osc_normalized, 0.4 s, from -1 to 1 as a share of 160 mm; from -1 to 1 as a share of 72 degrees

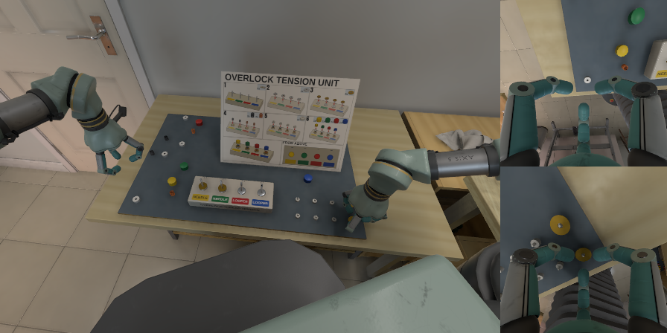R 287 -407 31, 0 0 -100, -100 -4 0, 32, tips 0 -24 132, 21 12 133, -21 12 133. L 612 184 140, 0 0 -100, 0 -100 0, 36, tips 0 26 133, 23 -13 133, -23 -13 133. Base. Head -18 51. Camera 97 -26 658, 59 -20 -78, -32 -95 0

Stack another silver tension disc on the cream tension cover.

[0.002, -0.004, -0.037, 0.000, 0.000, 0.000, 0.75, 0.000, 0.020, 0.004, -0.031, -0.019, 0.000, 0.028, -0.018, 0.000, 0.000, 0.000, 0.000, 0.000, 0.000, 0.000, 0.49, 0.000, 0.000, 0.000, 0.000, 0.000, 0.000, 0.000, 0.000, 0.000, 0.000, 0.000, 0.000, 0.000, 0.000]
